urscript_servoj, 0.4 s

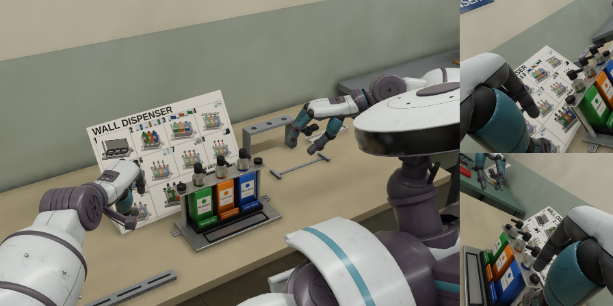R joints 124 70 -85 124 114 -32 -24, 637 -119 1018, 20 42 -89, 36 81 46, 18, tips 21 31 154, 23 84 155, 9 55 93. L joints 143 98 -104 130 102 -29 -12, 607 343 1016, 41 -31 -86, -68 53 -51, 19, tips 22 -31 153, 23 -85 155, 9 -54 93. Torso joints 317. Base. Camera -286 525 1671, 77 -36 -52, -43 -90 -2
servoj([2.1722, 1.2300, -1.4866, 2.1643, 1.9908, -0.5530, -0.4172]) # right
rq_move(216) # right
set_thumb([0.021, 0.031, 0.154]) # right
set_index([0.023, 0.084, 0.155]) # right
set_middle([0.009, 0.055, 0.093]) # right
servoj([2.4998, 1.7116, -1.8085, 2.2650, 1.7774, -0.4983, -0.2029]) # left
rq_move(215) # left
set_thumb([0.022, -0.031, 0.153]) # left
set_index([0.023, -0.085, 0.155]) # left
set_middle([0.009, -0.054, 0.093]) # left
set_torso([0.317])
set_base([0.000, 0.000, 0.0000])

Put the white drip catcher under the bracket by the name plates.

servoj([2.1747, 1.2305, -1.4866, 2.1706, 1.9862, -0.5495, -0.4077]) # right
set_index([0.023, 0.085, 0.155]) # right
servoj([2.5016, 1.7177, -1.8070, 2.2675, 1.7839, -0.5015, -0.2095]) # left
set_thumb([0.022, -0.032, 0.153]) # left
set_index([0.022, -0.085, 0.154]) # left
set_middle([0.009, -0.055, 0.092]) # left
set_base([-0.002, 0.001, -0.0003])
